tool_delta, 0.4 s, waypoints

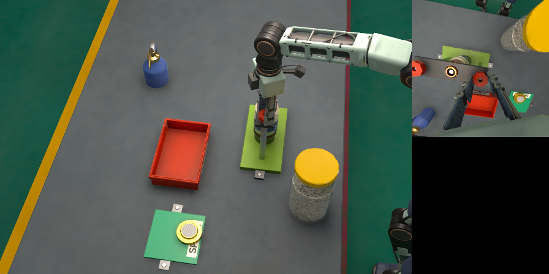R 122 1174 945, 1 100 0, 26 0 -96, 37. Camera 1416, -3 80 59, 100 4 0

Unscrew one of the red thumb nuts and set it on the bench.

R500501500500500398463
